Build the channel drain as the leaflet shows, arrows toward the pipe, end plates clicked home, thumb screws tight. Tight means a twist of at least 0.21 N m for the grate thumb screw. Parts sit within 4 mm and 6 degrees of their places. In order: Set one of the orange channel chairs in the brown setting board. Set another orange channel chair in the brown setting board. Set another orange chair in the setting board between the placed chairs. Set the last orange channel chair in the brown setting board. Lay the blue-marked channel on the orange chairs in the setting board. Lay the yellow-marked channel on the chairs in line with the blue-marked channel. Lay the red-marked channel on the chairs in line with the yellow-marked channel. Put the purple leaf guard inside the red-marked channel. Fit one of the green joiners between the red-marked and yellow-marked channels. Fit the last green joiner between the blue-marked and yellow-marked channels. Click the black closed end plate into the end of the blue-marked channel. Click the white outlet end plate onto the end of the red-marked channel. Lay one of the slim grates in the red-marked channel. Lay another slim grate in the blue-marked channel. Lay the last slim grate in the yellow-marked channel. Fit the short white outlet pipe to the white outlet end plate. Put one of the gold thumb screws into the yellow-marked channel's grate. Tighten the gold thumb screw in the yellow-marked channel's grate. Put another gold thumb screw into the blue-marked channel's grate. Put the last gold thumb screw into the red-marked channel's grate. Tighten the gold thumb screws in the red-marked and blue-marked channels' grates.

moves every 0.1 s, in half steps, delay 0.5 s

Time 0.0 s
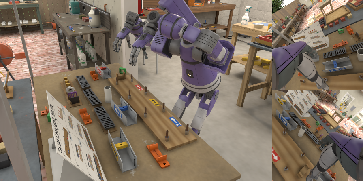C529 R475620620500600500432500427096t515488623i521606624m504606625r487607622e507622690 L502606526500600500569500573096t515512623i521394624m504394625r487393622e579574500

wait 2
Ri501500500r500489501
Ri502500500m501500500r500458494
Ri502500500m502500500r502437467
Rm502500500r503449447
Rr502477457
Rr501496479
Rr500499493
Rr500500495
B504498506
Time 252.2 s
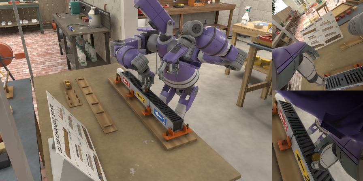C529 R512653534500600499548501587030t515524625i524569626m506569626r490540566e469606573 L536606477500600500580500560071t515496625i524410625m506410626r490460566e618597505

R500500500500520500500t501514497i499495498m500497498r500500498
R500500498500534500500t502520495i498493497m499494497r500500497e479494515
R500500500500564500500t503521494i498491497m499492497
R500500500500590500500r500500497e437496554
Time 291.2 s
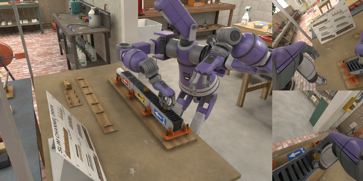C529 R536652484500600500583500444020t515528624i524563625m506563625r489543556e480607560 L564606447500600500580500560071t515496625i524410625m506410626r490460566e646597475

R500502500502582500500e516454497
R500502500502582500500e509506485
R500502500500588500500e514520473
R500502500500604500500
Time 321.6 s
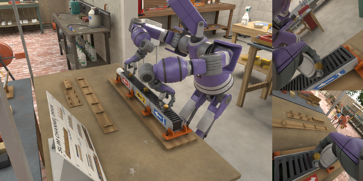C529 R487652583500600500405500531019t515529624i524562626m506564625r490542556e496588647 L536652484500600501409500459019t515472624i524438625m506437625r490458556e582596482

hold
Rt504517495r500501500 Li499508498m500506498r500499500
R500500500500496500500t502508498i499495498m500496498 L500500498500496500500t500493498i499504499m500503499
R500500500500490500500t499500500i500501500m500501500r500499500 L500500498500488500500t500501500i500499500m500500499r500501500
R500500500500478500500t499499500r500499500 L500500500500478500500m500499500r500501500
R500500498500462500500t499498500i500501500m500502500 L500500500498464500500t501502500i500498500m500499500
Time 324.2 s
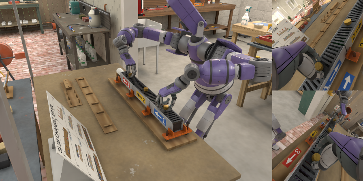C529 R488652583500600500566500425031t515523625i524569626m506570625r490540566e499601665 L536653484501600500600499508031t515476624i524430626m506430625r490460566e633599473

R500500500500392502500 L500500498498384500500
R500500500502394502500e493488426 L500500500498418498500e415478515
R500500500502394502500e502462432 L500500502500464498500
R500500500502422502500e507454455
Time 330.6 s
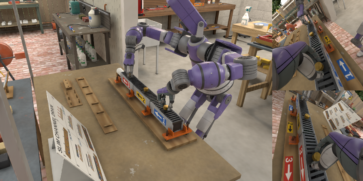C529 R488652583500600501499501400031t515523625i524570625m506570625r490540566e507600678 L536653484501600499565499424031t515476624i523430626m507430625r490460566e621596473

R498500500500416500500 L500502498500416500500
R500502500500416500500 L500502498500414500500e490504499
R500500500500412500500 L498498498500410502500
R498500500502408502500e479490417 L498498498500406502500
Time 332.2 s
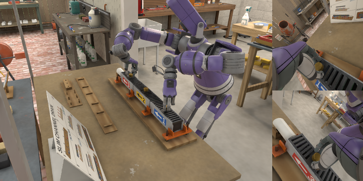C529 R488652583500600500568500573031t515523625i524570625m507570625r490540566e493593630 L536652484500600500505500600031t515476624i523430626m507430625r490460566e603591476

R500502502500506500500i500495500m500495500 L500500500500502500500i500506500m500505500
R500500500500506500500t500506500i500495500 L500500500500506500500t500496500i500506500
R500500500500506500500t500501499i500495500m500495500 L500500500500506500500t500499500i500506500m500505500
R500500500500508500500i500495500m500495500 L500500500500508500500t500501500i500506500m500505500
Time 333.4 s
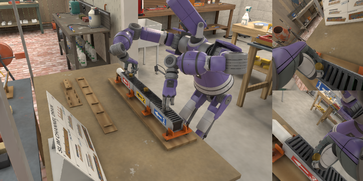C529 R488652583500600500581500558021t514527624i524562625m506564625r490540566e493593632 L536652484500600500524500597020t516473624i524438625m506437624r490460564e608591474

R500500500500596500500t502518495i498491497r500501497 L500500500502596502500m500507498
R500500500500590500500e527500578 L500500500500590502500i498509497r500499497
R498502500498588500500r500501497 L500502500500590500500
R498502500498588500500t503517495m499490496r500501497 L500502498500588500500
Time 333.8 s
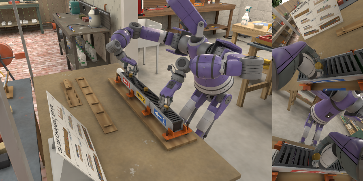C529 R488652583499600500599501489020t514528624i524562625m506564625r490540562e494595646 L536652484501600499582499557020t516471624i524437625m506436624r490460561e627597473

R498502500500590500500 L500502498500590500500t500485495r500499499e467520492
R498502500500594500500 L500502498500596500500
R498502500500592500500 L500502500502594500500
R500502500500588500500e522520537 L500500500500590500500r500499499
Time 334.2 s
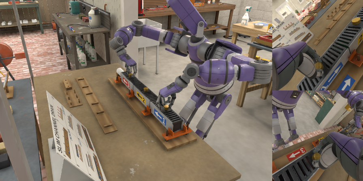C529 R488653583500600500569500428019t514529624i524562625m506564625r490541558e499595663 L536652484500600500600500491019t516471624i524437625m506436625r490459557e633601473

R500502500500584500500e514528527 L500500500500586498500
R500502502500586500500e505522512 L500502500500586498500
R498502500500586500500 L500502500498584500500
R498502500500590500500e484482475 L500500500498588500500
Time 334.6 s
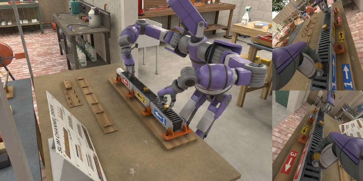C529 R488653583500600500508500400019t515529624i524562625m506564625r490542556e507596676 L536652484500600500572500430019t516471624i524437625m506436625r490458557e624604471

R498502500500596500500 L500502498498594498500e409490522
R498502500500600500500 L500502498498600498500
R498502500500606500500 L500502500498606500500e422490529
R500502500500608500500 L498502500498608498500e432470534
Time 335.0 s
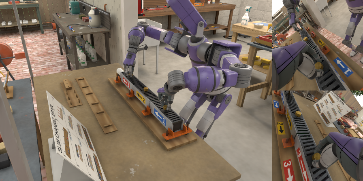C529 R488653583500600500448500414019t515529624i524562625m506564625r490542556e508600679 L536653484500600500517500401019t516472624i524438625m506436625r490457556e608605472

R500502500502612500500 L498500500498610498500e442454534
R500500500502584500500 L500500500498584498500t499484496i499508498m500506498
R500500500502542502500e489494459 L502500498498542498500e485478513
hold
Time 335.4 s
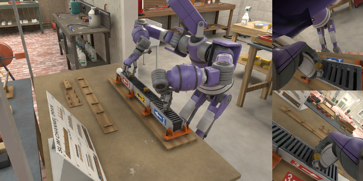C529 R488653583500600500404500471019t515529624i524562625m506563625r490542556e501592665 L536653484499600501447500415019t516472624i524438625m506437625r490457556e591603477

hold
hold
R502500500500494498500t501509498i499496499m500496499 L500500500500494500500t500492498i499503499m500503499
R502500500500488500500t500501500i500500501m500499500 L500500500500488500500t501500500i500501500m500501500
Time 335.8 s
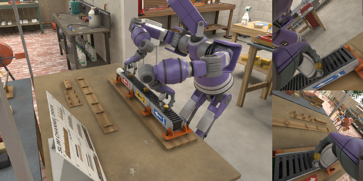C529 R487653583500600500404500529019t515528624i523562625m506563625r490542556e496587647 L536653484500600501409501459019t515472624i524438625m506437625r490457556e582596482

R500500500500478500500t500499500i500501500m500501500 L500502500500478500500t500501500i500499500m500499500
R500502500500464500500t500498500i500501500m500501500 L500502500498464500500t501502500i500498500m500499500
R500502500500434500500t499498499i500502499m500502499e518512567 L500502500498432502500t501502500i500497500m500498500e527504486
R500502500500406498500t499497500i500502500m500503500 L500500500500400502500t501502500i500497500m500498500
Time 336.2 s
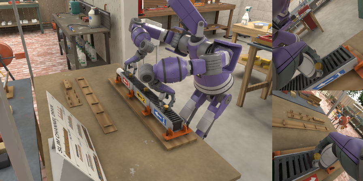C529 R487653583500600500404500529019t515528624i523562625m506564625r490542556e496588647 L536653484501600500409501458020t514472624i524438625m507436625r490457556e582596482

R502498500500396498500t499496500i500504500m500504500 L500498500500384500500t500503500i500496500m500496500
R502498500498394500500t500498500i500504500r500500501e544540597 L500498500500384500500t500502500m500497499e586498468
R500498500498398500500r500499505 L500500500502390502500t500501500i500496500r500501502
R500498502498404500500 L500500502502396502500r500501505e595498478
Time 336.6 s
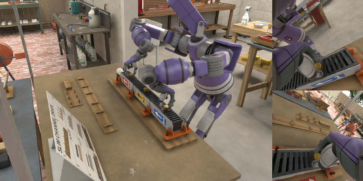C529 R487653583500600500400500499024t515526624i524564626m506566625r490542556e498589656 L536653484500600499426500432025t514475624i524436626m507434626r490457556e585597481

R500500500498410500500t500501500i500501500m501500500r500499506 L500500502500402502500r500501505
R498500500498414500500r500499505 L500498500500406502500m500500501r500501506e590494492
R498500500500414500500r500499504 L500500500500406502500i499500500r500501505
R498498500500416500500r500500503e485512485 L500500500500410502500t501499500r500501504
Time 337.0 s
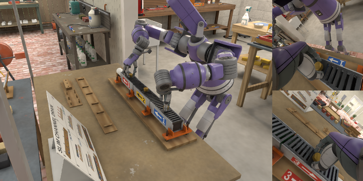C529 R488653583500600501429501429031t515523624i524569625m506569625r490542558e506597675 L536653484501600499502499400031t514477624i524432626m507430625r490458556e603597474

R500500500500420500500 L500500500500416502500
R500500500500420500500r500500501 L500500500500416500500r500500501
R500500500500422500500 L498498502502416500500r500500501e538514502
R500500500500424500500e471508450 L498498502502418502500e524528498
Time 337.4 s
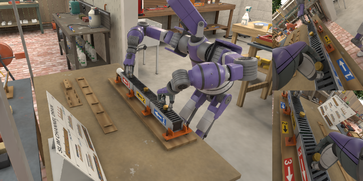C529 R488653583500600501487501401031t515524624i524570625m507569625r490540565e507600678 L536653484501600499567499426032t514477624i524430626m507430625r490459563e621596472

R500500500500424500500 L500502498500416500500e510522497
R500502500500420500500 L500502498500412500500
R498500500500416500500 L498498498500408500500
R498502500502408500500e473494420 L498500498500398500500
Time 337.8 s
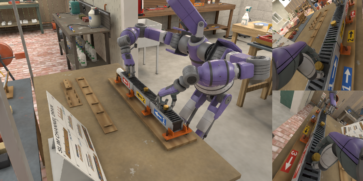C529 R488653583500600500544500410031t515524624i524570625m507569625r490540566e502601671 L536653484501600500598499479031t515476624i523430626m507430626r490460566e632597473

R500502500502398500500 L498500498498388500500
R500500500500392502500e480486409 L498500498498382500500
R498500500500390502500 L500500498498382500500
R498500500502392502500e495474426 L500498500498420500500e421478515
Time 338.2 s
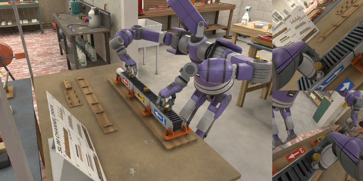C529 R488653583500600500586500450031t515524624i524570625m507569625r490540566e496603658 L536653484501600501591499541031t515476624i523430626m507430626r490460566e631599473

R500502500502392502500e504450432
R500498500502428502500e507454459 L502500498500492498500
R500496500500470500500
hold
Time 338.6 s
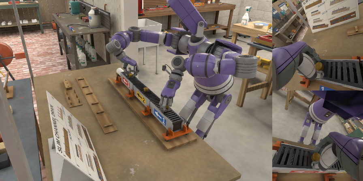C529 R488653583500600499597500524031t515524624i524570625m507569625r490540566e492601640 L536653484500600500531500595031t515476624i523430626m507430626r490460566e611593474

hold
hold
hold
R500502500500502502500t500504500i500496500m500495500 L500500502500504500500t500496500i500505500m500505500
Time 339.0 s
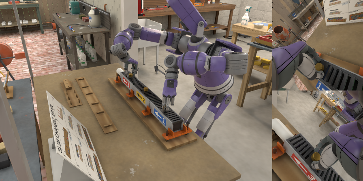C529 R488653583500600500571500570031t515524624i524570625m507569625r490540566e493594631 L536653483500600500516500599031t515476624i523430626m507430626r490460566e606592475

R500502500500504502500t500505500i500495500 L500500502500506500500t500495500m500506500
R500500500500506500500t500505500i500495500m500494500 L500500500500506500500i500506500m500506500
R502500500500506500500t500504500i500495500m500494500 L500500500500506500500t500501500i500506500m500506500
R500500500500508500500t500499500i500495500m500499500 L500500500500508500500i500506500m500501500
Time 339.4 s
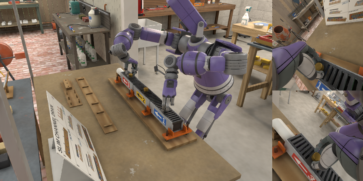C529 R488653583500600500571500570031t515524624i524570625m507569625r490540566e493594631 L536653483500600500516500599031t515476624i523430626m507430626r490460566e606591475

R500500498500512500500t501505499i500498500m500498499 L502500500500512500500t500496499i500502499m500502499
R500500498500520500500t501512497i499496498m499495497r500500497e500498504 L500500500500520500500t500488497i500503498m499504497r500500498
R500500500500534500500t502517495i499494497m499492496 L500500500502534500500t501485497i499505498m499506498r500500497
R500500500500564500500t502513497i499495498m499494498r500500497e502498532 L500500500502568500500m500506498
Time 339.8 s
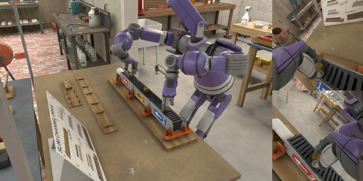C529 R488653583499600500574500568022t515527625i524565626m507564626r490540566e493594631 L536653484500600500520500598023t515474625i523436626m507436626r490460566e607592475

R502500500500592500500t502513497i499494499m500494498r500500497 L500500500500600500500t500488497r500500497
R502500500500598500500t502513497m500493498 L502500500500608500500t500486496i499506498m500506497r500500497
R502500500498596500500t502515496i498493498r500500497e511504575 L502500500500606502500t500484496i499508498m499508497e576526503
R500500500498590500500t502518495i498492497m500492497r500501497 L502500500500600502500t499483495i499509497r500500497
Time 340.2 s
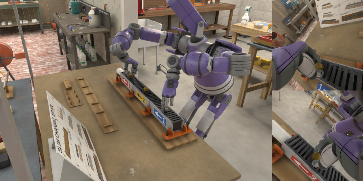C529 R488653583499600500583500555020t514528624i524564625m506564625r490540564e493594633 L536653484500600500536500593020t516473624i524437625m506437625r490460564e612593474

R500500500498584500500t502519494e521500575 L502500500500594502500
R500500500500582498500r500501497 L500500500502590500500t499484495r500499497
R502500500500580498500 L500500498502586500500m500509496
R502500500500580500500t502518495r500501498e530496566 L500500498502588500500
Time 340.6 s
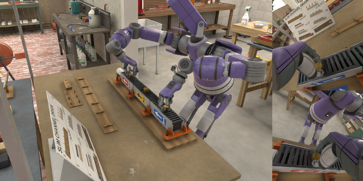C529 R488653583499600501599501489020t515528624i524563626m506563625r490540561e494595646 L536653484501600500590499544020t516472624i524437625m506437625r490460561e630599473

R502500500500582500500e520492535 L500500500500592500500r500499499e455522493
R500500500498588500500e534516566 L500500500500598500500
R500500502498594502500 L500500500502602500500
R500500502498592500500 L500500500502600500500r500499499
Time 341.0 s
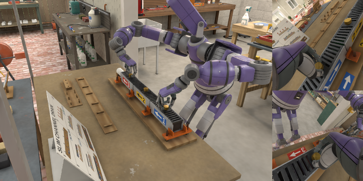C529 R488653583500600501574501433020t514528624i523563625m506563625r490542557e498596661 L536653484501600500598499478019t516472624i524437625m506437625r490459558e632602473

R502500498500586500500e518516529 L500500500500594500500
R500500498500584500500e507522514 L500500500498592500500
R500500500500586500500 L500500500498594500500e409488518
R500500500500588500500 L500500500500596498500
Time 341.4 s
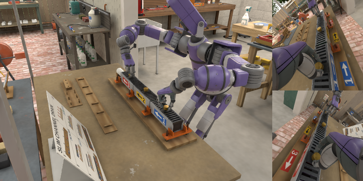C529 R488653583499600501517501401020t514529624i523564625m506563625r490542556e506597675 L536653484500600500558500419019t516472624i524438625m506437625r490458557e620605471

R498500500500594500500e475474461 L500500500498602498500e420490527
R498500500500602500500t504518495r500501499 L500500500498610500500e424472533
R498500500502604502500 L500500500498614500500e436452534
R498500500502610502500 L500500498498614498500e448450535
